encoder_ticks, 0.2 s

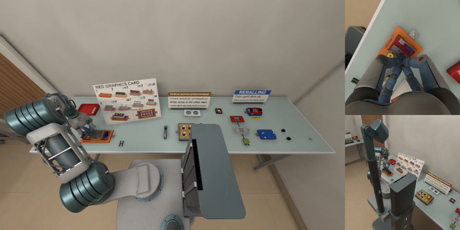R joints -11 62 42 84 0 54 44, 510 -320 62, 0 0 -100, -9 -100 0, 9, tips 0 -14 157, 14 0 156, 0 14 156, -14 0 157. Torso joints 582. Base. Head -90 52. Camera -60 88 747, 0 -62 -79, -100 0 0
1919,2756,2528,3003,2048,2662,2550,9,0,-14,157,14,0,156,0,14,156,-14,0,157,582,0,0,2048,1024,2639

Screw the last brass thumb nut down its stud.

1908,2771,2536,2992,2048,2665,2879,0,0,-11,155,8,0,153,0,9,153,-9,0,154,582,0,0,2048,1024,2639
